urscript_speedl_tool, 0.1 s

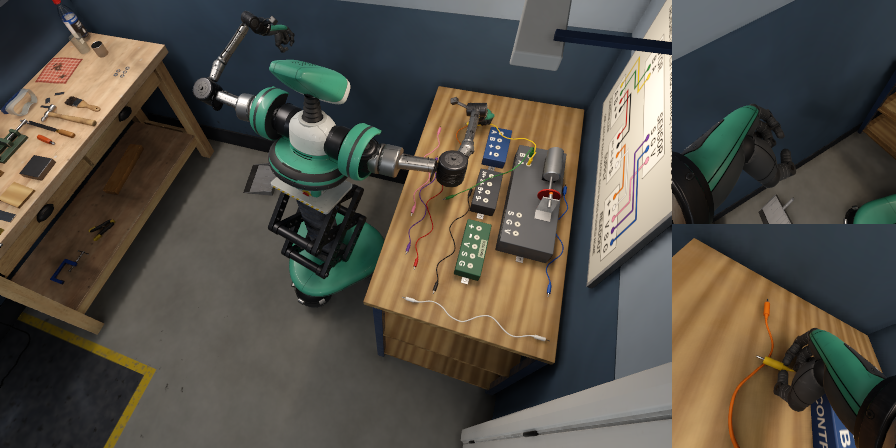R 444 1341 1209, -5 100 1, 62 3 78, 1, tips 18 34 106, 19 57 107, 7 44 68, -10 41 61, -21 40 55. L -332 1120 1543, 28 94 -19, -49 -3 -87, 9, tips 17 -30 106, 18 -64 108, 6 -43 74, -10 -40 66, -22 -39 60. Base. Camera 1347, -10 86 50, 99 11 0

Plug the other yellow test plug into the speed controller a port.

speedl(in_tool([0.000, 0.000, 0.000, 0.00, 0.00, 0.00]), a=5) # right
rq_move(230) # right
set_thumb([0.000, 0.000, 0.000]) # right
set_index([0.000, 0.000, 0.000]) # right
set_middle([0.000, 0.000, 0.000]) # right
set_ring([0.000, 0.000, 0.000]) # right
set_little([0.000, 0.000, 0.000]) # right
speedl(in_tool([0.000, 0.000, 0.000, 0.00, 0.00, 0.00]), a=5) # left
rq_move(231) # left
set_thumb([0.000, 0.000, 0.000]) # left
set_index([0.000, 0.000, 0.000]) # left
set_middle([0.000, 0.000, 0.000]) # left
set_ring([0.000, 0.000, 0.000]) # left
set_little([0.000, 0.000, 0.000]) # left
set_base([0.000, 0.000, 0.00])
